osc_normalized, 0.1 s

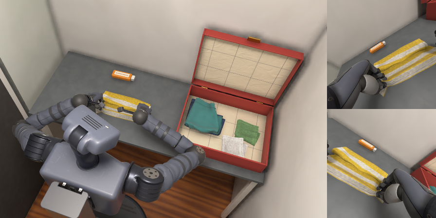R 499 -23 76, 2 15 -99, 100 6 3, 0, tips 15 37 125, 21 52 126, 4 51 125, -12 47 122, -28 49 109. L 486 188 74, 4 -15 -99, -100 -6 -3, 0, tips 15 -39 124, 23 -53 126, 2 -51 125, -13 -47 122, -28 -49 109. Base. Camera -316 -331 1484, 54 12 -83, 31 -95 7

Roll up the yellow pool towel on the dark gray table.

[-0.002, 0.003, 0.082, 0.033, 0.005, -0.001, 1.00, 0.000, 0.000, 0.000, 0.000, 0.000, 0.000, 0.000, 0.000, 0.000, 0.000, 0.000, 0.000, 0.000, 0.000, 0.000, 0.002, 0.001, 0.085, -0.033, 0.010, 0.000, 1.00, 0.000, 0.000, 0.000, 0.000, 0.000, 0.000, 0.000, 0.000, 0.000, 0.000, 0.000, 0.000, 0.000, 0.000, 0.000, 0.000, 0.000, 0.000]
